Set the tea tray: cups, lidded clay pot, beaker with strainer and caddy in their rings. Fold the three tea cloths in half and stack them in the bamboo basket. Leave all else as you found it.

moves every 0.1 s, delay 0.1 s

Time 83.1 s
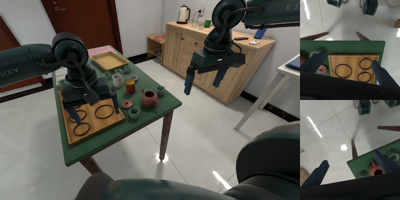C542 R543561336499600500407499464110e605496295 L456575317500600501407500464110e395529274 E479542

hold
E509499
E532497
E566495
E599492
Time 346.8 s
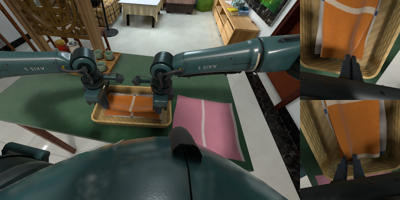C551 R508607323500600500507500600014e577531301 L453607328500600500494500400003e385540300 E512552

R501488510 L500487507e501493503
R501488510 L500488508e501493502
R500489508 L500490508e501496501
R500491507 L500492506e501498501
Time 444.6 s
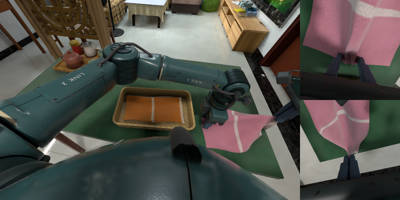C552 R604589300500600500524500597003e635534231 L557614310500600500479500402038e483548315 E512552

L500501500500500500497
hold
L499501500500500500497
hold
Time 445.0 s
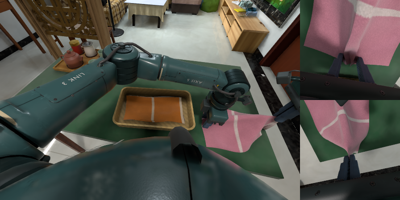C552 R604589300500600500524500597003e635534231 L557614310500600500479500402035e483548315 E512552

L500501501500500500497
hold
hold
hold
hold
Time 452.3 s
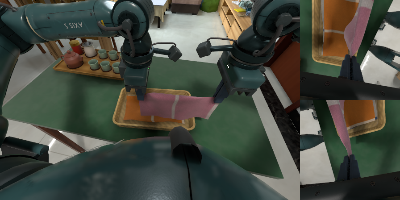C552 R547572305500600500510500599003e616518271 L492575310500600500491500400003e420531320 E512552

R468500503 L468500501
R471500503500499501500 L471500501500499500500
R475501503 L475501501
R483501502 L482501501
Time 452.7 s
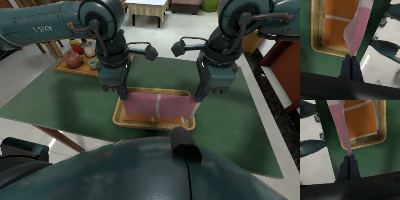C552 R535572306500600500508500600003e606515281 L479576311500600501492501400003e406533314 E512552

R489500501 L489500500
L495500500
hold
R500500500 L500500500
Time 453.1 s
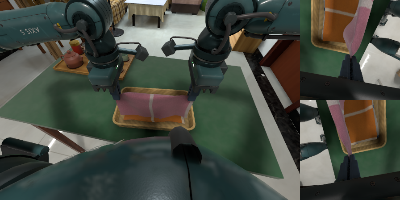C552 R530572307500600500508500600003e602515284 L475576311500600501492501400003e401533311 E512552

hold
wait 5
R500501499 L500501500
R500503499 L500503499
R500507498 L499506497
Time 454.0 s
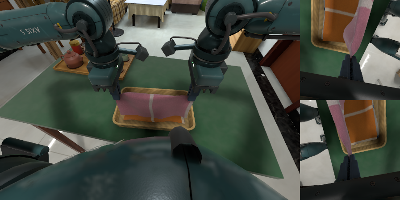C552 R530572307500600500508500600003e602515284 L475576311500600501492501400003e401533311 E512552

R499509497 L499509496499499500500
R499511495501499500500 L499511496
R499512495 L500512496
R499513495 L500513495
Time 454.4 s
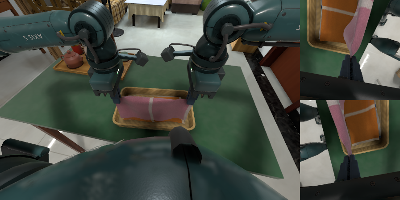C552 R530576305500600500508500600003e602517284 L474579310500600500493500400003e400535310 E512552

R499513496 L499513495
R500512497 L499512497
R500511500 L500510500
R500509504 L500508504
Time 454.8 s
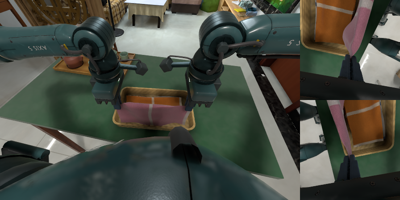C552 R530581304500600500507500600003e602519285 L474585308500600500493500400003e400538310 E512552

R501507507500500499500 L500507507
R501506509 L501506509
R501506510 L501506510
R501505511499500500500 L501505511499500500500
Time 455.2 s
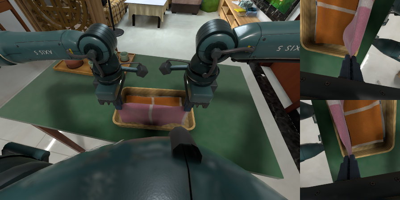C552 R530584306501600500507500600003e602521286 L474588310500600500493500400003e400539310 E512552

R501505511498500501500 L501505512498500500500
R501506512497500501500 L501506511497500500500
R501507512497500500500 L501507511497500500500
R501507511496500500500 L501507512496500500500
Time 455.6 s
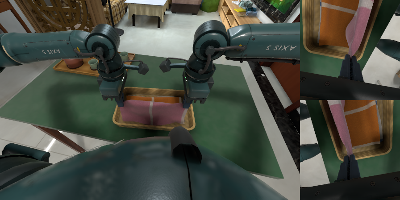C552 R530587311500600498507502600003e601523287 L475590315500600497493497400003e400541311 E512552

R501508511496500500500 L501508512496500500500
R501509511495500500500 L501508511496500501500
R501509511495500500500e493504505 L501509511496500501500
R501509510496500501500 L501509511495500500500
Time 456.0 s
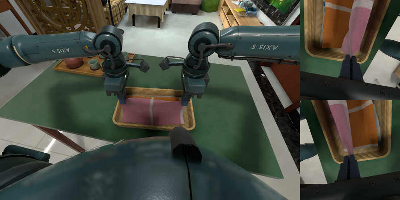C552 R531590316500600491507509599003e598526289 L475593320499600491493491401003e402543312 E512552

R500509510496500501500 L501509510495499500500
R501510510496500500500 L501509510495499500500
R501510511495500500500 L501510510496500500500
R501511511495500500500 L501509509496500500500
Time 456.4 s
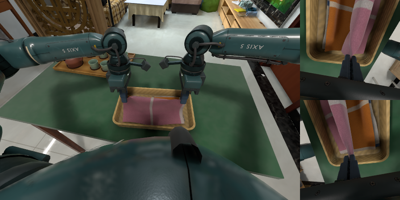C552 R533595319499599485509515598003e598530289 L478598324498599483492483402003e406545313 E512552

R501512511496500500500 L501509508496500501500
R501512511496499500500 L500509508496500501500
R501512511496500501500 L500509509496500500500
R501511511496500501500 L501509509496500500500
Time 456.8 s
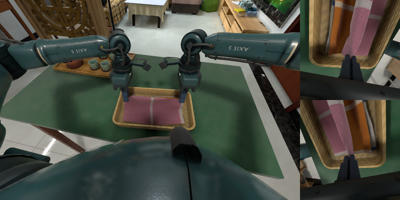C552 R534600324499598478508522597003e594534292 L478602328498597477492477403003e409548315 E512552

R501512511496500500500 L501509508496500500500
R501512511496500500500 L500509508496500500500e508501504
R501512510496500500500 L500509508495500501500
R501510510496500500500 L501507508496500501500
